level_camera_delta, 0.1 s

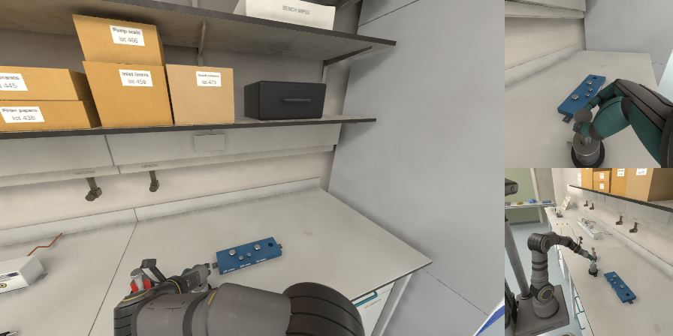R -166 469 363, -29 67 69, 92 -1 40, 13, tips 13 21 104, 13 56 105, 5 38 53. Base. Camera 600, 0 36 93, 100 0 0

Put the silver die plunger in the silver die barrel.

R499514499500500499487t504534485i506468484m500500500
